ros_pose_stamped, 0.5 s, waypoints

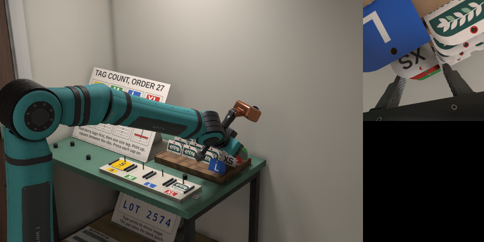R 797 18 60, 75 22 -62, -7 97 25, 69. Camera -355 -1072 786, 60 71 -37, 76 -65 -2
pose: {position: {x: 0.7973, y: 0.0179, z: 0.0604}, orientation: {x: 0.019, y: 0.900, z: 0.129, w: 0.416}}
gripper: {position: 0.0686}

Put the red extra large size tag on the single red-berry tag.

pose: {position: {x: 0.7968, y: 0.0183, z: 0.0578}, orientation: {x: 0.019, y: 0.900, z: 0.128, w: 0.415}}
gripper: {position: 0.0610}
